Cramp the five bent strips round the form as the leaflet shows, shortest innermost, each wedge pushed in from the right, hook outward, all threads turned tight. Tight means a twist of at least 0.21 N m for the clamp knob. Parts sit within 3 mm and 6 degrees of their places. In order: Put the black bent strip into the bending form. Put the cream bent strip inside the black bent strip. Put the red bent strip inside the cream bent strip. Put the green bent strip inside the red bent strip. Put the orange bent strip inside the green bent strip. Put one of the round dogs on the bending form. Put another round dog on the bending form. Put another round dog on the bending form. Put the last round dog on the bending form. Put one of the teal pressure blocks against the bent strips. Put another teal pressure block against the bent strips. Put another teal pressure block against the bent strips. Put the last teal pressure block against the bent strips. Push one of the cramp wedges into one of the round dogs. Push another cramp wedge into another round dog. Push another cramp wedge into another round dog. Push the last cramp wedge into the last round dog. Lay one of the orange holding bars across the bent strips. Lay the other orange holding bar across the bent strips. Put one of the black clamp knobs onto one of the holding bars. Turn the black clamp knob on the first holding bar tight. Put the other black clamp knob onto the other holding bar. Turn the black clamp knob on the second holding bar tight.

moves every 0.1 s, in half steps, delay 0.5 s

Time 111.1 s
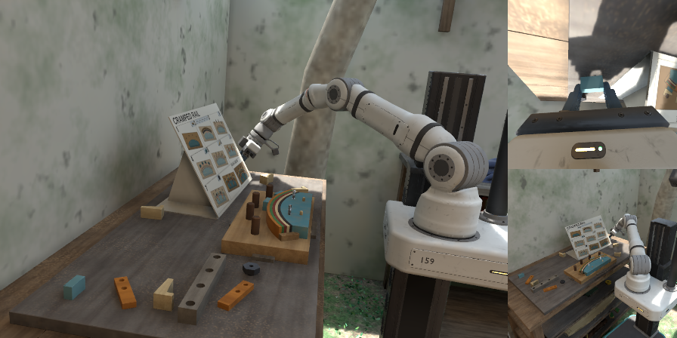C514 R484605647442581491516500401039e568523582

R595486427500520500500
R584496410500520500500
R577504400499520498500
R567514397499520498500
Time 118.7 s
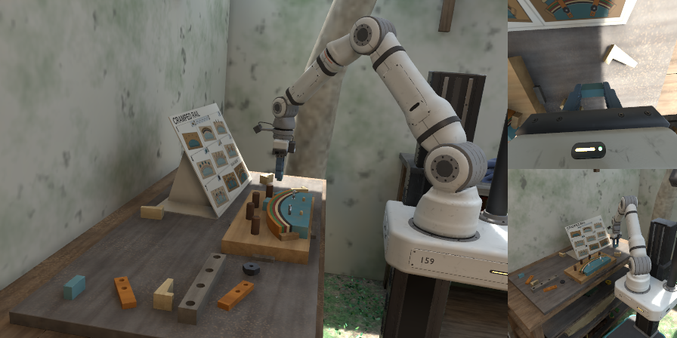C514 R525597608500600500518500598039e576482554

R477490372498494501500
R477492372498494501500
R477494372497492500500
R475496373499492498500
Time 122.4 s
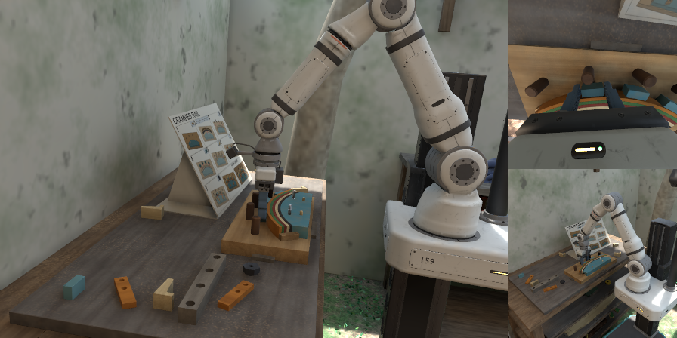C514 R509599512500600500502500600049e571469508

R504460499502500499500
R503434500
R500420500
R500418500
R500434500
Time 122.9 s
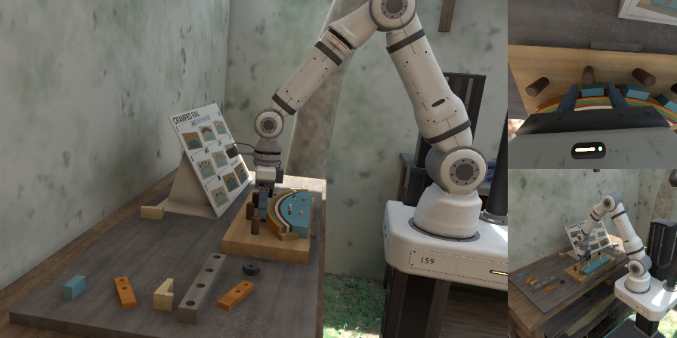C514 R509598512500600500502500600054e572469508

R500464500
R500488500
hold
hold
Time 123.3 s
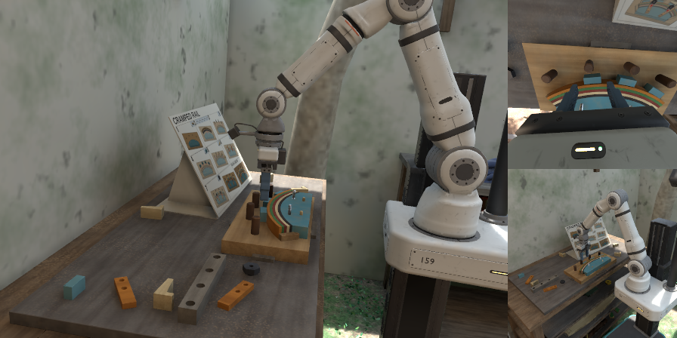C514 R510584512500600500502500600054e580465507

hold
B504500500
B513500501
B524500502
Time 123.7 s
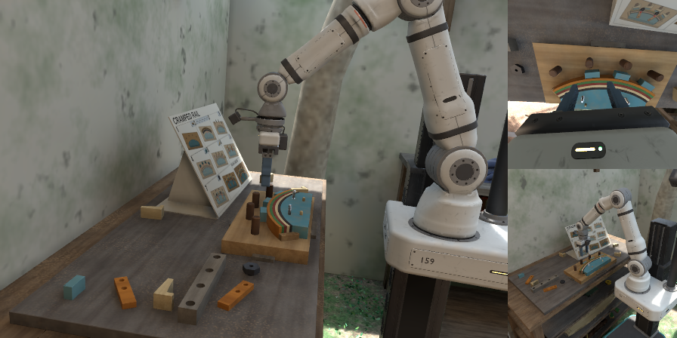C514 R510577512500600500502500600054e585462507

B534500504
B542500506
B547501508
B551501510
B552501509
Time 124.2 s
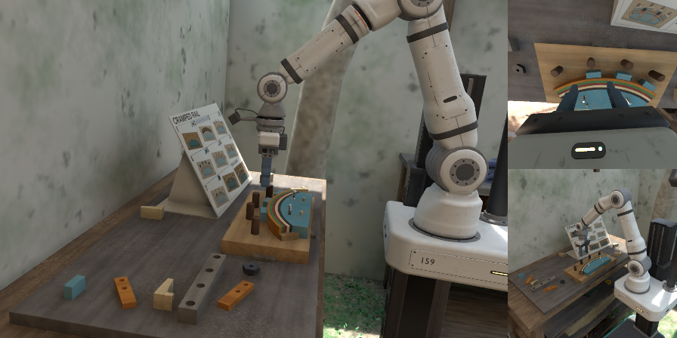C514 R509577511500600500502500600054e585462504

B550501509
B545501508
B538501506
B529501505
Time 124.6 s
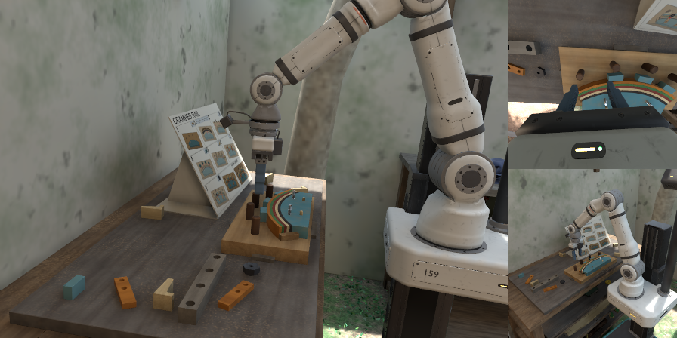C514 R505577493500600500502500600054e581462488

B519501503
hold
hold
R498496501 B500500500
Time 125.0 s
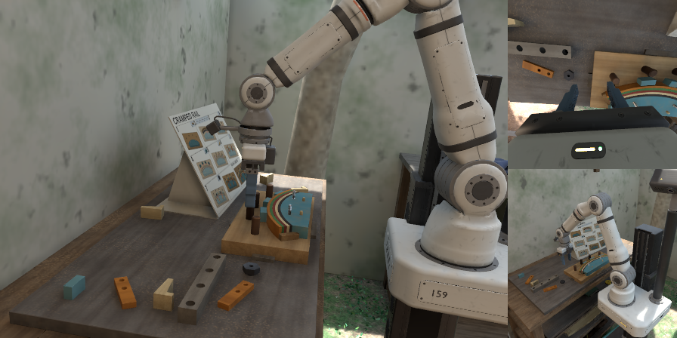C514 R500577471500600500500500600054e576462467

R490486493
R473476485
R444478473500504500500
R413488459500506500500
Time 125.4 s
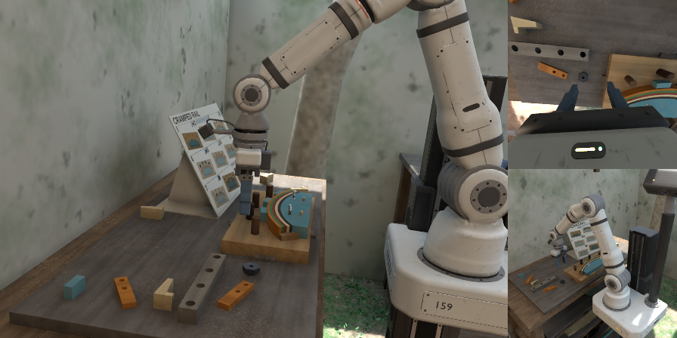C514 R498577461500600500499500600054e574462458

R393502449500508500500
R384508445500508500500
R380512443498508501500
R379514442498510501500
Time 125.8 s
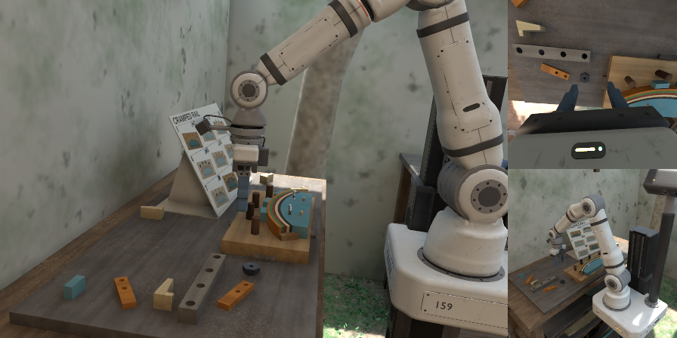C514 R496574460500600500499500600054e573462458

R380516443498510501500
R380516443498510501500
R383516444500510503500
R386518444500510503500
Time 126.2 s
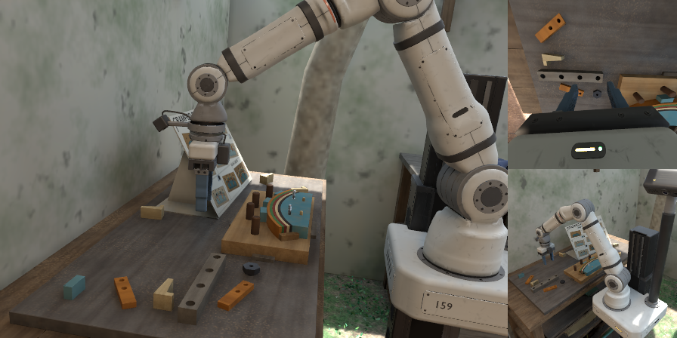C514 R475574450501600500504499600054e558471454

R399528451498508501500
R414542460500508500500
R438558472
R461572482500504503500
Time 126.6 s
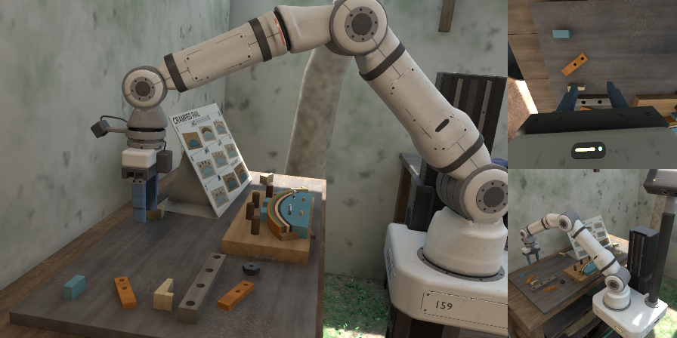C514 R450577438501600500511500599054e538488448

R480566493
R490548497
R497524500
R500508500
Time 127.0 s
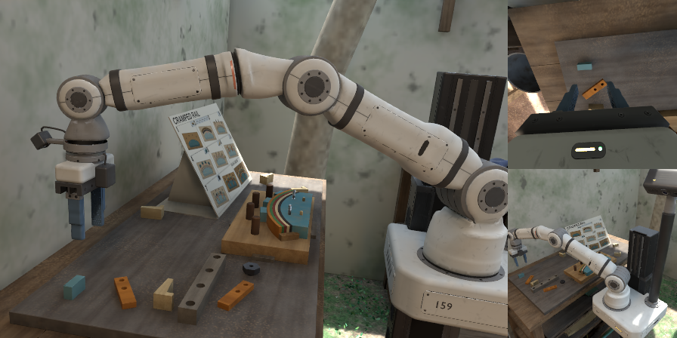C514 R429583427501600500518500598054e521515442

hold
hold
R504516499
R509530498
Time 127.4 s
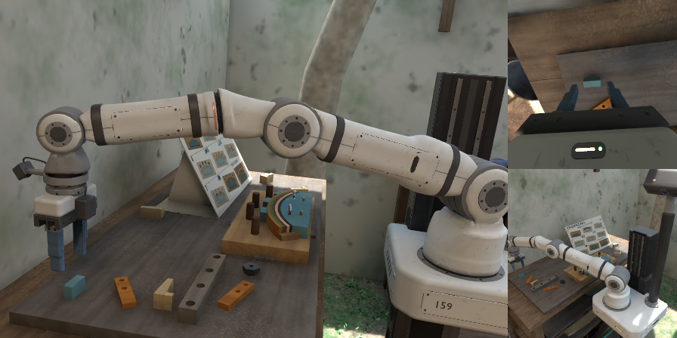C514 R424596425500600500519500598054e516530440

R508540497
R503540498
R502534499
R500522500
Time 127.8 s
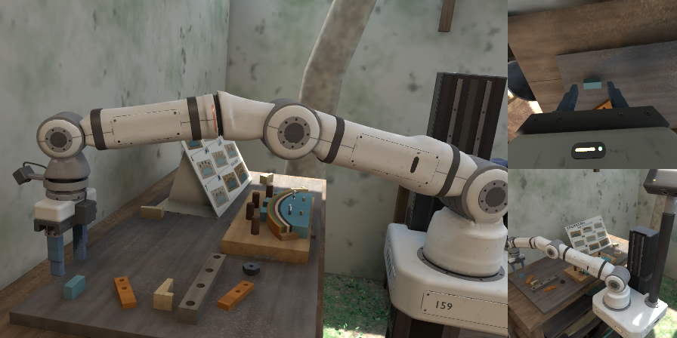C514 R424597425500600500519500598054e516530440

R500510500
hold
hold
R501498502500500500460
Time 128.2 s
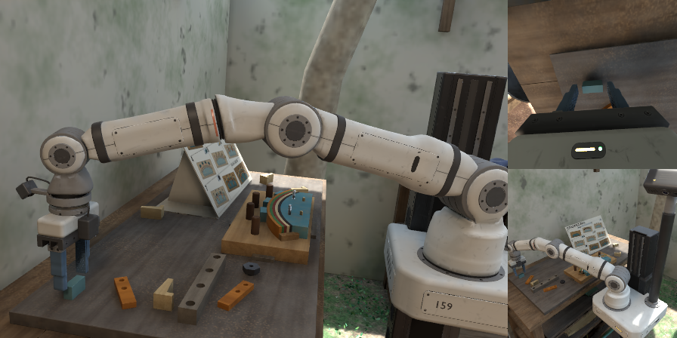C514 R425605424500600500519500598054e516530440

R500500500500500500460
R500500500500500500460
R500500500500500500460
R500500500500500500490
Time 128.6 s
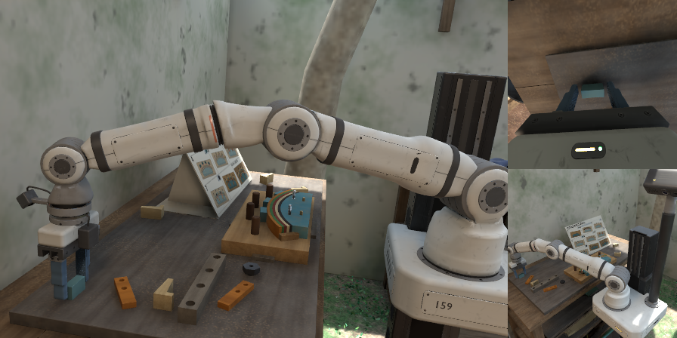C514 R425608424500600500519500598054e516531440

R500500500500500500490
R500496500500500500490
R500480500
R501458502
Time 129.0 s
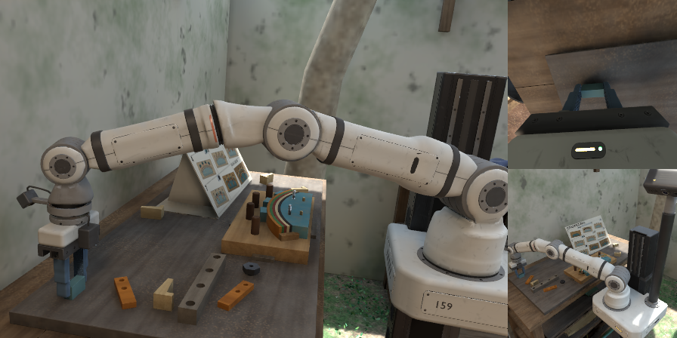C514 R425608424500600500519500598040e516531440

R506432505
R516416511
R536418528499496498500
R561434546499492498500
R583458562502488499500
R598474571502484499500
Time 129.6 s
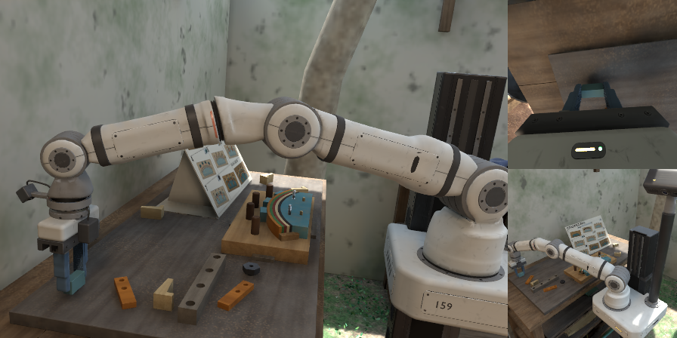C514 R425604424500600500519500598039e516529440

R604486576502482499500
R604492579499482498500
R603494577499482498500
R603496577502484499500
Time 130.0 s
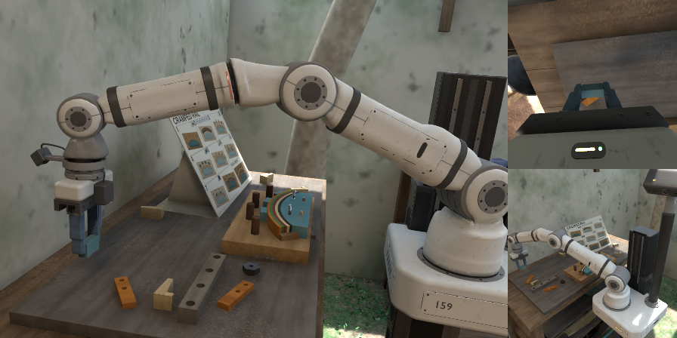C514 R432588430500600499517501599039e523510444

R604496576502484499500
R604496576500482497500
R603496577500482497500
R603496577502484499500
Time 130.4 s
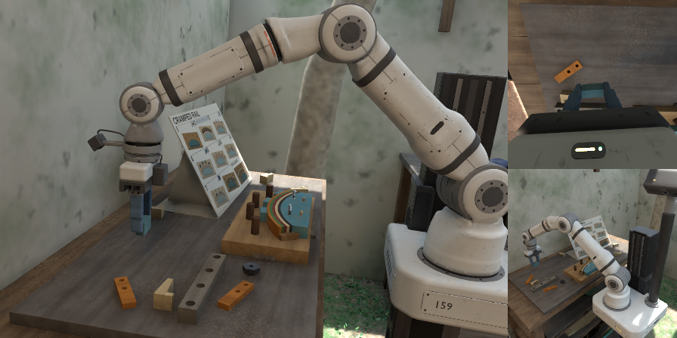C514 R453584446499600499504501600039e539486452

R603498577502484499500
R601502576502482499500
R596510572500484500500
R587518567500488500500
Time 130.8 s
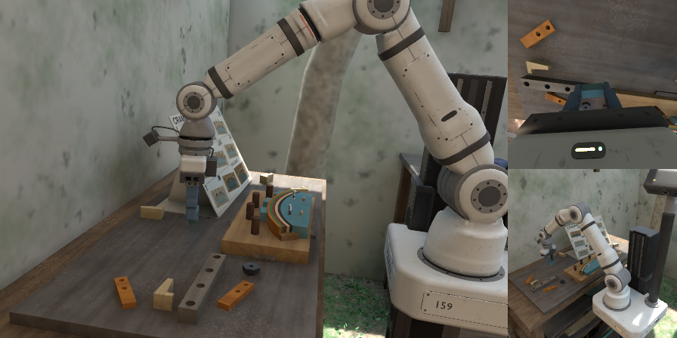C514 R474583462499600499492501600039e554473459

R563534550500492497500
R540546532
R518546514
R506534505
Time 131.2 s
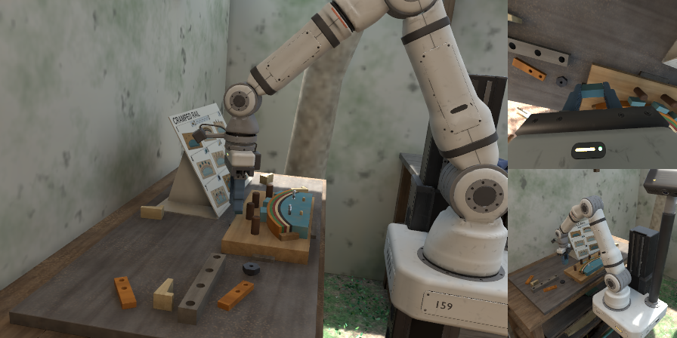C514 R496582479500600500479500598039e568465465

R500520500
hold
hold
R500498500
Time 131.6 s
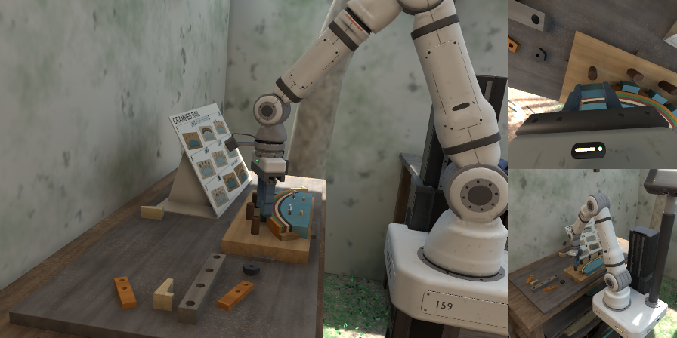C514 R510589490500600499473501596039e573463469

hold
hold
R501510502
R500520503501500502500
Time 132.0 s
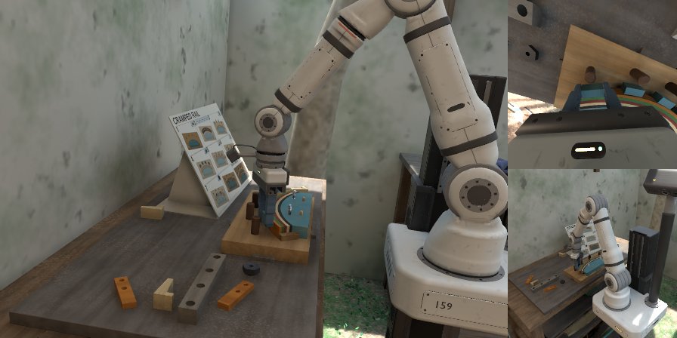C514 R511594491500600499473501596039e570465471

R502524506
R505520506
R508514504
R508508501
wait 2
